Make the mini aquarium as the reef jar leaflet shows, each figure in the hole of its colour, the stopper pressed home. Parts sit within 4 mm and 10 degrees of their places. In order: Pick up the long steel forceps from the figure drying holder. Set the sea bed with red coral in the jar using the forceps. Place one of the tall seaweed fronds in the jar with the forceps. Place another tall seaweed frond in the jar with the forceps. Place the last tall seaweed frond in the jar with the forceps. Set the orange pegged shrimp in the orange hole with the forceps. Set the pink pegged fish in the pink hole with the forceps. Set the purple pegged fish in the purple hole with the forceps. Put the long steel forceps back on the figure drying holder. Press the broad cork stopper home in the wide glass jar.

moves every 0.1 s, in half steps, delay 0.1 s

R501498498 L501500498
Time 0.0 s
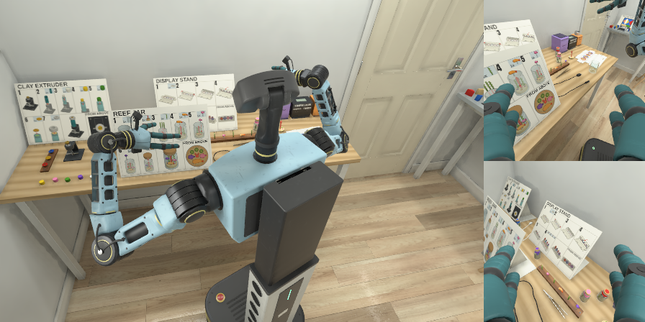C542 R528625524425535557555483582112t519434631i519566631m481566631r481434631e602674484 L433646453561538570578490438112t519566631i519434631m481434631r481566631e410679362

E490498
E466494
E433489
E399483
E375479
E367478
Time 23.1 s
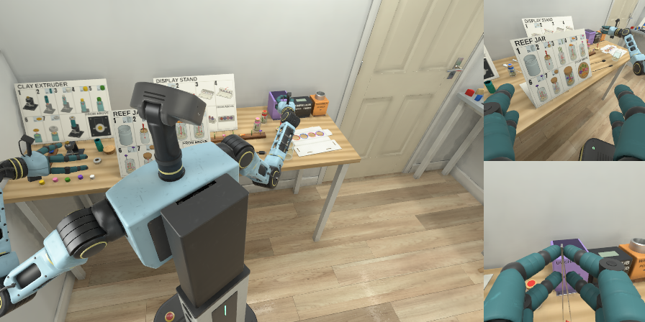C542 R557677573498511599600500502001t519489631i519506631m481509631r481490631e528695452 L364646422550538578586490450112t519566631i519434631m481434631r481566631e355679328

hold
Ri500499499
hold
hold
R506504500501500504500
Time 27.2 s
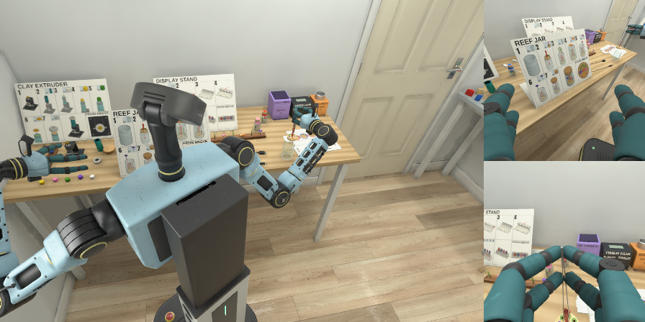C542 R566662522463511592593503537000t519491630i519504630m481507630r481492631e536697431 L364646422550538578586490450112t519566631i519434631m481434631r481566631e355679328

hold
hold
hold
hold
R492500494500498500500
R484502491499494498500
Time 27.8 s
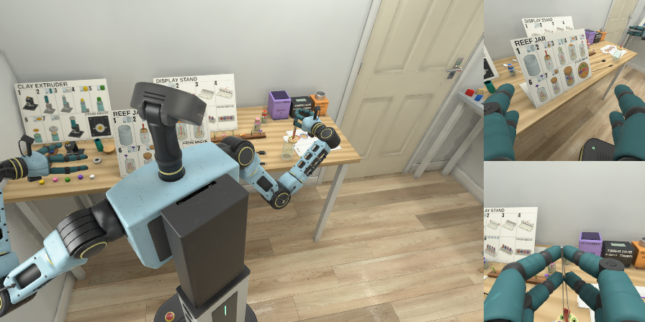C542 R566664520461511591592503539000t519491630i519504630m481507630r481492631e536697430 L364646422550538578586490450112t519566631i519434631m481434631r481566631e355679328

R476506487497490497500
R471510485497488497500
R476516487
R487520492499494498500
R494524496i500485493r500519490
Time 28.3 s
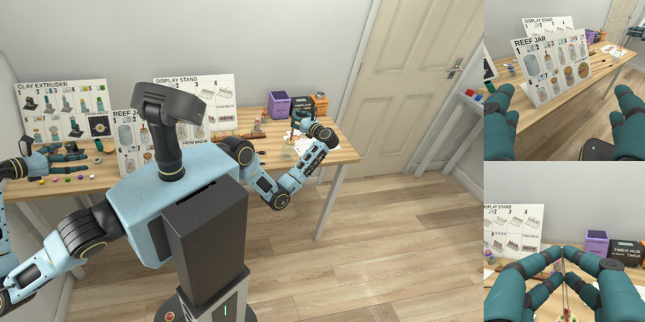C542 R562665518456513589590503544000t519491630i519504630m481507630r481492631e535697429 L364646422550538578586490450112t519566631i519434631m481434631r481566631e355679328

R497526499
R499532498
R499538498
R501550497
R499558498
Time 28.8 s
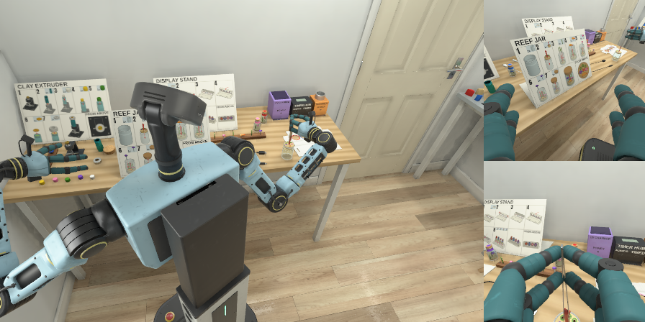C542 R562671518455514588589502545000t519491630i519504630m481507630r481492631e533699428 L364646422550538578586490450112t519566631i519434631m481434631r481566631e355679328

R499568498
R499568498
R499558498
R501544497
R501526497
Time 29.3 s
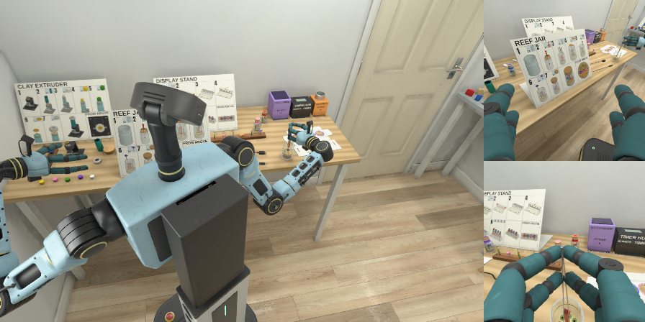C542 R561682518455513588589502545000t519491630i519504630m481507630r481492631e529701426 L364646422550538578586490450112t519566631i519434631m481434631r481566631e355679328

hold
hold
hold
hold
Rt500507497i500487493m500484491r500517491
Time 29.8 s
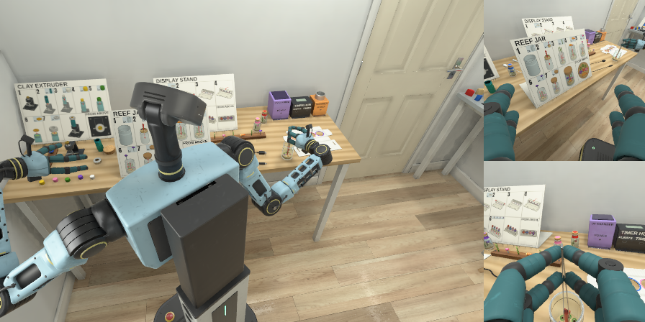C542 R562686518455513588589502545000t519491630i519504630m481507630r481492631e528702426 L364646422550538578586490450112t519566631i519434631m481434631r481566631e355679328

Rt500505499i500492496m500488494r500513494
Rt500503499i500495497m500491495r500510495
Rt500501500i500497499m500493497r500508497
Ri500498499m500494498r500506498
Ri500499499m500495498r500505498
Rt500501500m500496499r500504499
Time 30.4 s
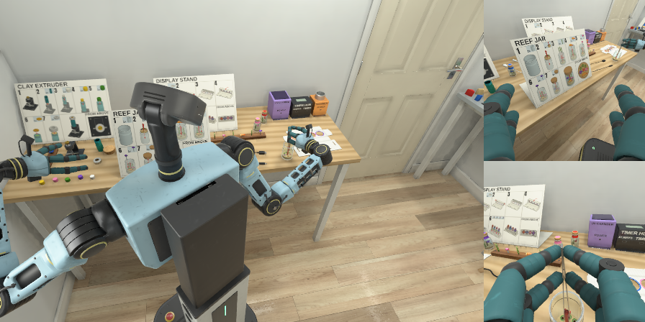C542 R562686518455514588589502545000t519490631i519506631m481508631r481491631e528702426 L364646422550538578586490450112t519566631i519434631m481434631r481566631e355679328

Rt500500499i500499500m500497499r500503499
Rt500499500i500499500
R500490500m500498499r500502499
R500478500
R499450498t500501500
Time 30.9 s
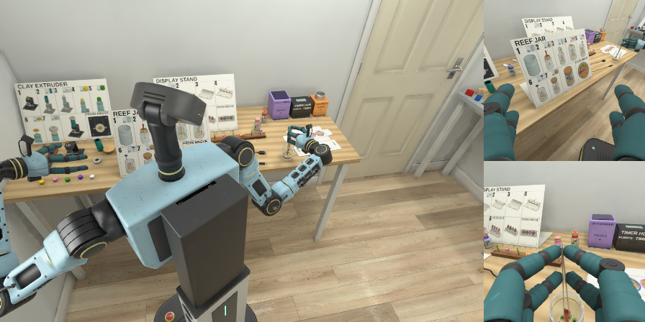C542 R562685518455514588589502545001t519489631i519506631m481508631r481491631e528702426 L364646422550538578586490450112t519566631i519434631m481434631r481566631e355679328

R499430498
R499436498r500502499
hold
Rm500498499
hold
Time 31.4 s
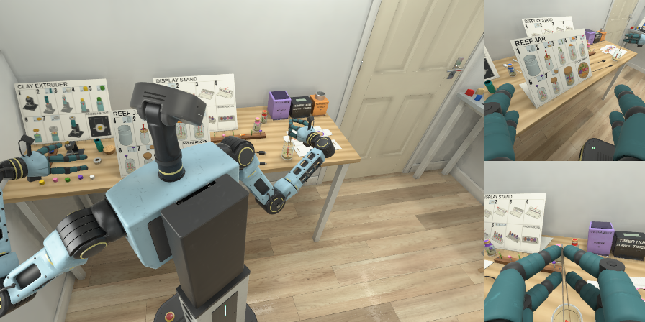C542 R561676518455514588589502545001t519490631i519506631m481509631r481490631e531700427 L364646422550538578586490450112t519566631i519434631m481434631r481566631e355679328

R501496497
hold
hold
R499488498e501488496 L501490497e500490500
R499472498e501472496 L499472498e500472500
R500452500e503454497 L499452498e498454501
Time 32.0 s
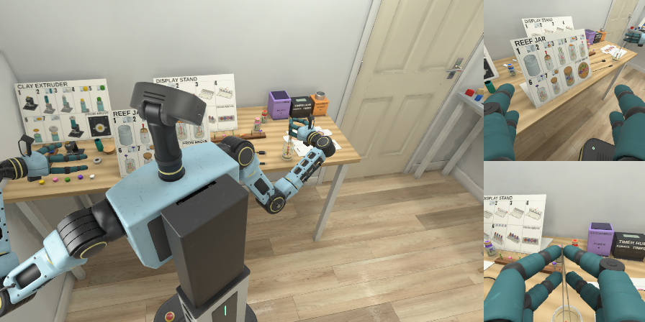C542 R562675518455514588589502545001t519490631i519506631m481509631r481490631e531700427 L364646422550538578586490450112t519566631i519434631m481434631r481566631e355679328

R501438497e504444499 L499438498e496440501
R501432497e504440501 L501432497e494436502
R501436497e502440499 L501436497e498438501
R500450500e496444499 L501450497e506448498
hold
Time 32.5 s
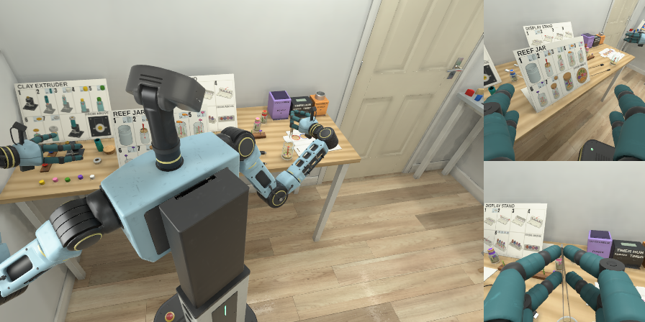C542 R562663518455514588589502545001t519490631i519506631m481509631r481490631e532690427 L364634422550538578586490450112t519566631i519434631m481434631r481566631e354669328

hold
hold
R501496497
hold
hold
hold
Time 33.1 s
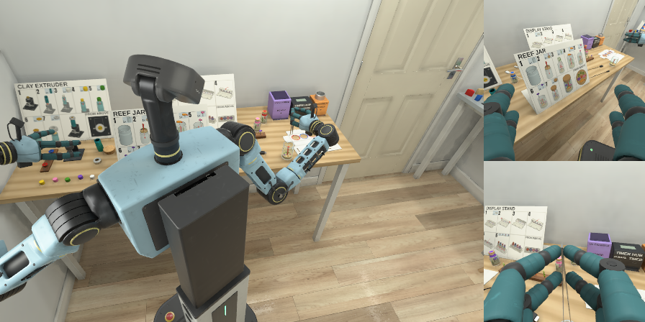C542 R562661518455514588589502545001t519490631i519506631m481509631r481490631e532685426 L364632422550538578586490450112t519566631i519434631m481434631r481566631e355665328

R499492498
R499488498
R499488498
hold
hold
hold
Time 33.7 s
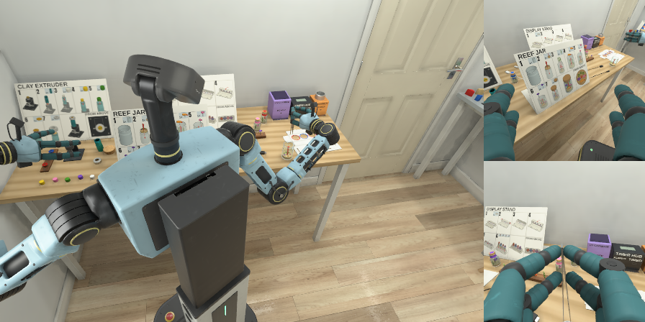C542 R561660518455514588589502545001t519490631i519506631m481509631r481490631e532685427 L364631422550538578586490450112t519566631i519434631m481434631r481566631e355664328

hold
B499499501
B495495504
B489488510
R506500498m500499500 L506496498 B482481515
B476475520
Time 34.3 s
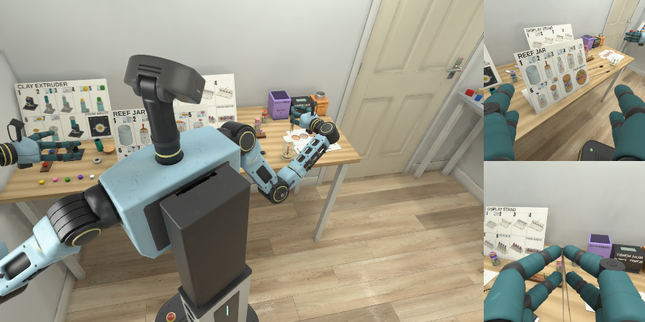C542 R561659519454514588589502546001t519490631i519506631m481509631r481490631e534685427 L365632420549538579587490451112t519566631i519434631m481434631r481566631e359664327

B471469525
Rm500498499 B467464530
B463459534
B459454537
B455450539
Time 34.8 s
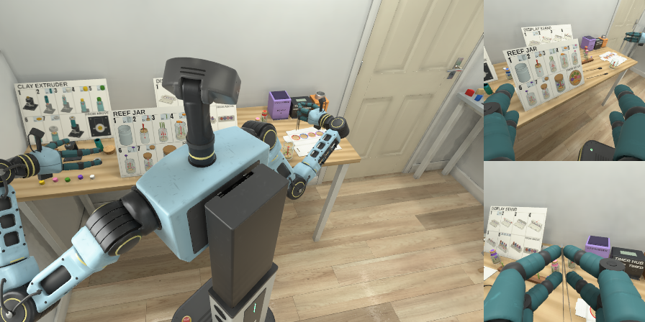C542 R570659527446514583584502554001t519490631i519506631m481509631r481490631e551685433 L384631411541538583591490459112t519566631i519434631m481434631r481566631e385664317

B453448542
B451446544
B450444545
B450444545
B451444544
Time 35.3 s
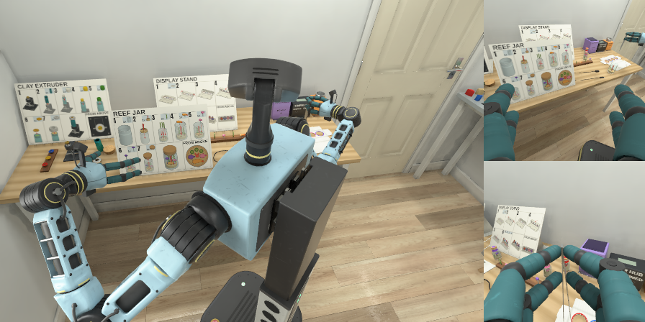C542 R583659542434514574575502566001t519490631i519506631m481509631r481490631e577685446 L416631399528538588596490473112t519566631i519434631m481434631r481566631e431664306

B451445544
B453447542
B455451540
B459454537
B462458534
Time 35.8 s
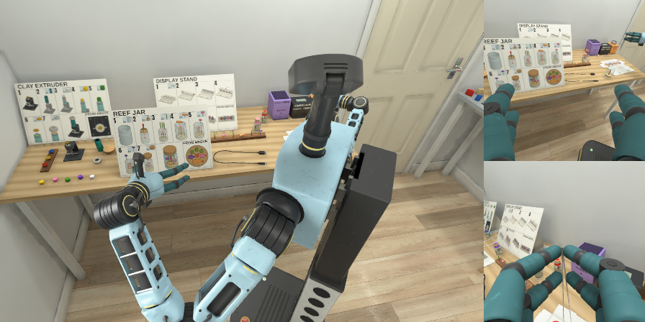C542 R593659559424513563564502577001t519490631i519506631m481509631r481490631e601685464 L449631392515538591599491488112t519566631i519434631m481434631r481566631e478664303

B467463530
B471469525
B477475520
B482481515
B488488510
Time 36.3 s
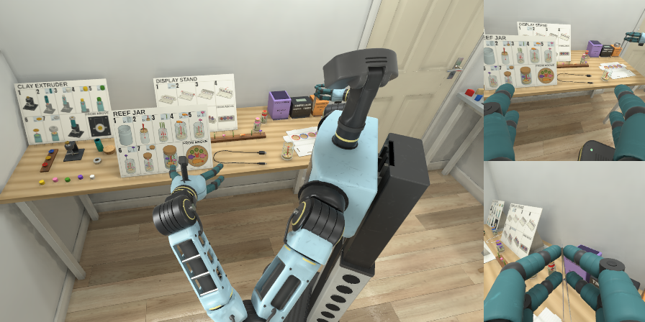C542 R598660571418513555556502583001t519490631i519506631m481509631r481490631e616685477 L472631391505538592600491498112t519566631i519434631m481434631r481566631e509664305

B494494505
hold
hold
hold
hold
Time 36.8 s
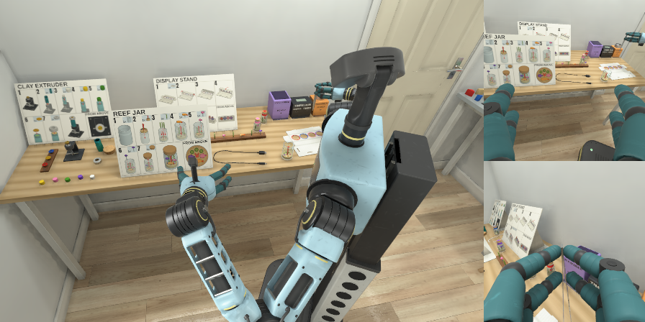C542 R598659573417514554555502584001t519490631i519506631m481509631r481490631e618685480 L476631391504538592600490500112t519566631i519434631m481434631r481566631e515664305

hold
hold
hold
hold
R460500494500486500500
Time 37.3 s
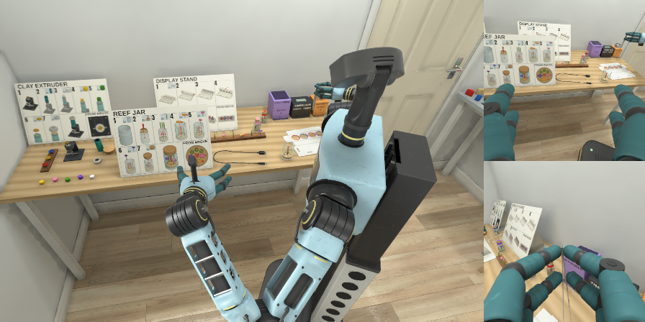C542 R598659573417514554555502584001t519490631i519506631m481509631r481490631e618685480 L475631391504538592600490500112t519566631i519434631m481434631r481566631e515664305

R420504491500470500500
R384506488500458500500
R368508487500452502500
R363508483500450502500
R361510483500450502500
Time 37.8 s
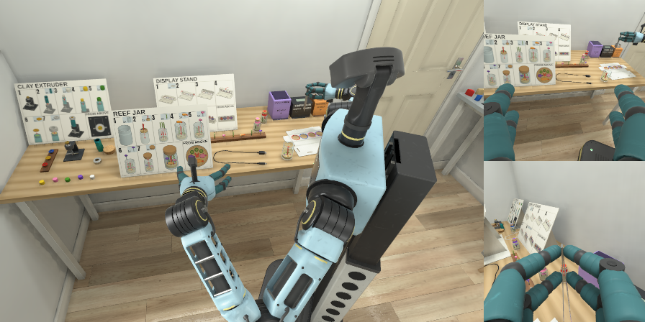C542 R584660572409514539540502592001t519490631i519506631m481509631r481490631e616685483 L475631391504538592600490500112t519566631i519434631m481434631r481566631e515664305

R359512481500450500500
R359514479500450500500
R359518479500450500500
R360522477500452502500
R360524477500452502500
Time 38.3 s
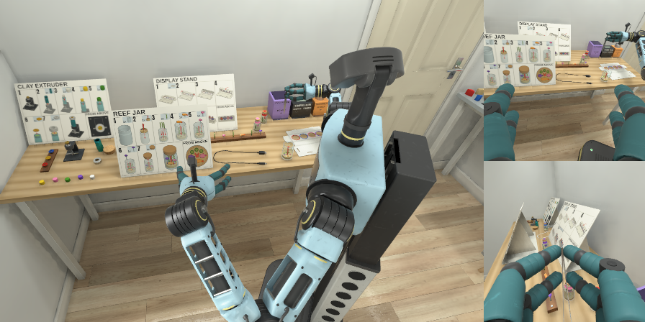C542 R557663568401513508508503600001t519490631i519506631m481509631r481490631e610683492 L475631391504538592600490500112t519566631i519434631m481434631r481566631e515664305

R360526475500454502500
R361528473500454500500
R365532470500454500500
R381542465500458500500
R402552461500462500500
